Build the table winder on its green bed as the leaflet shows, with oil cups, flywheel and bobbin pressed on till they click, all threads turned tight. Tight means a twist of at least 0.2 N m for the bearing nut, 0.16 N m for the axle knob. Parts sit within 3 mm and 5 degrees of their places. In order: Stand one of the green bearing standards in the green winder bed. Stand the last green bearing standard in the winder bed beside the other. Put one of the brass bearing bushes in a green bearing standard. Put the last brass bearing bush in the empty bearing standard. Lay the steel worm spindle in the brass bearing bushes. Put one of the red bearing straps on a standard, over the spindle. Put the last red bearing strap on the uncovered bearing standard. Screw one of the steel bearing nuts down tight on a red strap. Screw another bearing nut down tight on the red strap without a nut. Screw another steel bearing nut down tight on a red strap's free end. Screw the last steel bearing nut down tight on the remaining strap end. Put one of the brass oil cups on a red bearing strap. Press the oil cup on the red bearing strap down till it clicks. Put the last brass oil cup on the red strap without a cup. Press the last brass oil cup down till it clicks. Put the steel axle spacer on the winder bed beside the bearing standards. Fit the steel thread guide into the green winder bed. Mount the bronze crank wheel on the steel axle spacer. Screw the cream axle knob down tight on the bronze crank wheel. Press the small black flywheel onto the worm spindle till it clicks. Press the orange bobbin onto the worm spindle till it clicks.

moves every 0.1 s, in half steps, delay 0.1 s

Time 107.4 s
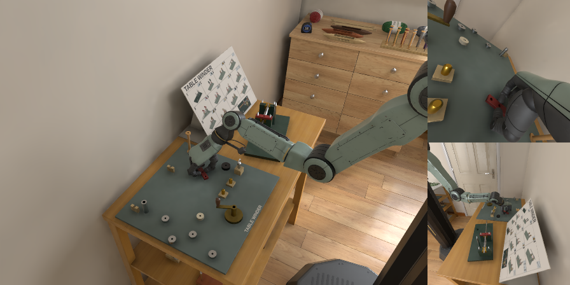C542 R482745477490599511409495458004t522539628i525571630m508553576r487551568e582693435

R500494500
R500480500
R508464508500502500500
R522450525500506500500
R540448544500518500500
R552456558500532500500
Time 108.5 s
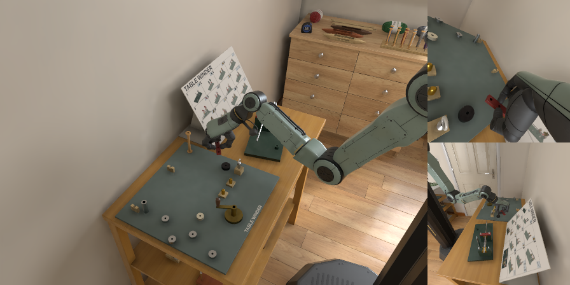C542 R500728496495599514400495499005t522539628i525571630m508554576r487552567e591697435

R547478555501550498500
R545478554502550499500
R544480552502550499500
R544480550501550498500
R542480549501550498500
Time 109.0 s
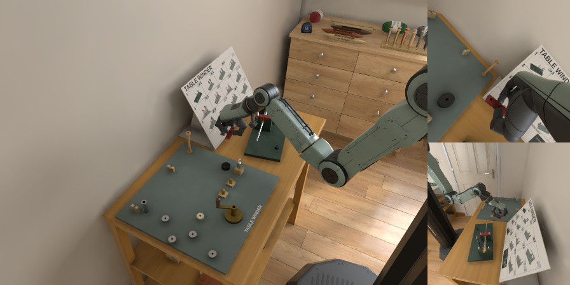C542 R514722511502599514411495544005t522539628i525571630m508554576r487552567e595698435

R540480550502548499500
R542480551502548499500
R544480552501550498500
R542478551501550498500
R544480552501550498500
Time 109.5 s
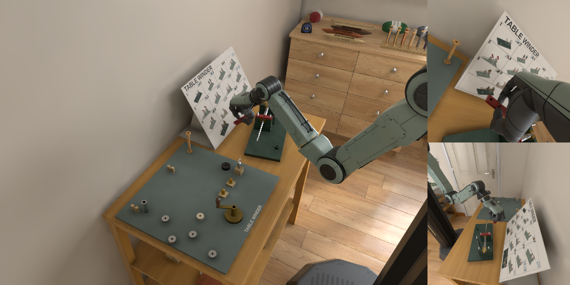C542 R526716525508599511441496580005t522539628i525571630m508554576r487552567e593697438

R545478554502550499500
R547480556502548499500
R549484557501548498500
R552492560501548498500
R553498562501548498500
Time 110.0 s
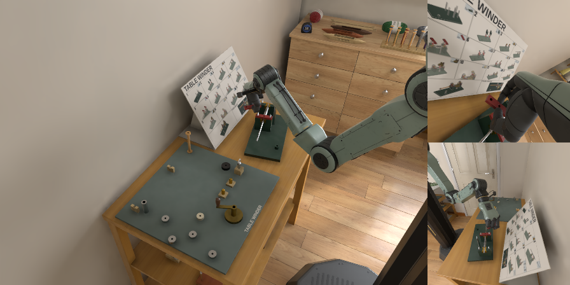C542 R541711542513599506489496599005t522539628i525571630m508554576r487552567e589690448

R553502562501544498500
R550504559501538498500
R547510555501532498500
R541514549502524499500
R530520535502514501500
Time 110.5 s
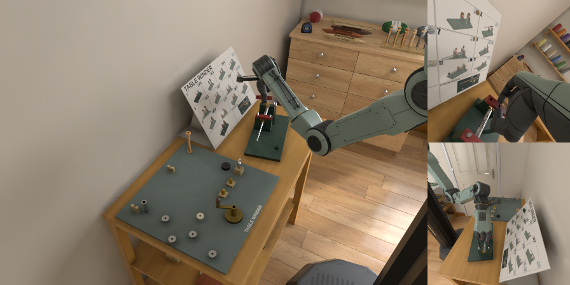C542 R554712556515599500523496597005t522539628i525571630m508554576r487552567e587684458

R519524522502506501500
R510520509
hold
hold
hold
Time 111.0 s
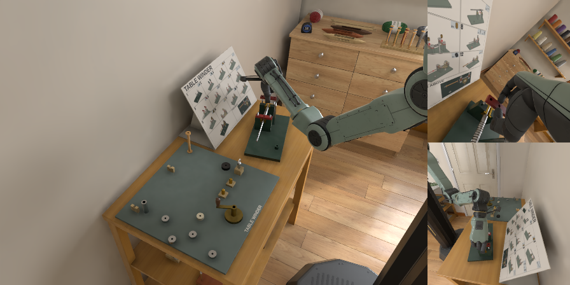C542 R559717562515599500530496595005t522539628i525571630m508554576r487552567e588683460

R500500500
hold
R500500500
R500504500500504500500
R500508500500506500500
R500510500500504500500
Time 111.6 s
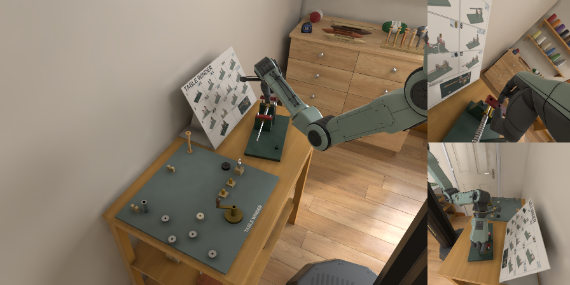C542 R559718562515599500532495595005t522539628i525571630m508554576r487552567e588683460

R500508500
R500506500
R501508498
R501508498
R500508500
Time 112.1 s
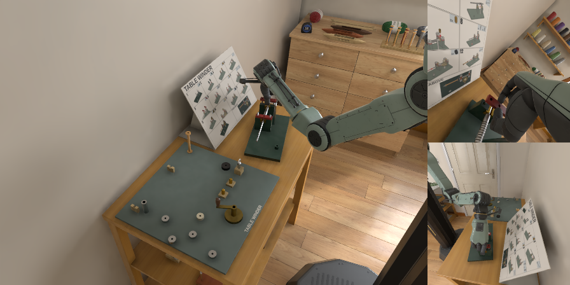C542 R559720562515599500533495594005t522539628i525571630m508554576r487552567e588683460

R500510500
R500512500
R500510500
R500510500
R500510500
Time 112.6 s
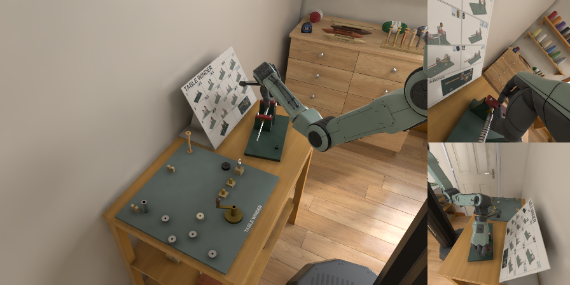C542 R559724562515599500533495594005t522539628i525571630m508554576r487552567e588684460

R501508498
R499506498
R498506499
hold
hold
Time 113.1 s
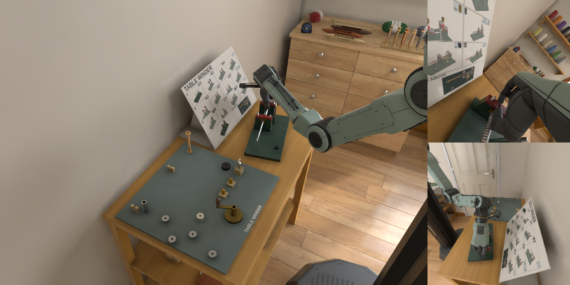C542 R559726562515599500533495594005t522539628i525571630m508554576r487552567e589684459

hold
Rt501504499i501496498
Rt500501500i500499500
R500498500t500499500i500501500
hold
R500498500t500499500i500501500
R500496500t500499500
R500490500t500495501i499504500
R502484501t500494500i499507499m500499505r500498504
R502474501t500497500i499506500m500500507r500497507
